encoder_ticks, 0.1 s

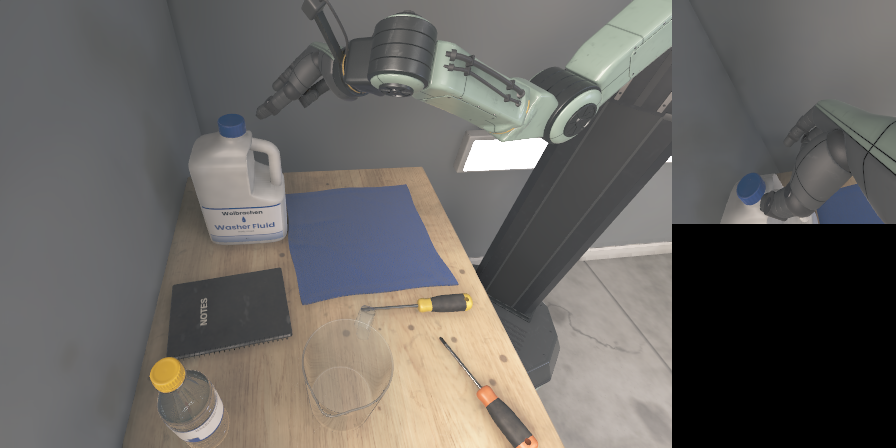R joints 29 41 75 -57 -91 126, 605 -528 317, 38 -69 -62, -88 -48 0, 51, tips 19 8 149, 20 104 150, 8 52 89, -13 49 79. Torso joints 800. Camera 999 -117 594, -58 -39 -72, -60 80 5
2380,2510,2902,1397,1011,3479,51,19,8,149,20,104,150,8,52,89,-13,49,79,800

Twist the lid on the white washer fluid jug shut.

2370,2481,2971,1388,980,3449,51,19,8,149,19,104,150,7,52,89,-14,49,79,801
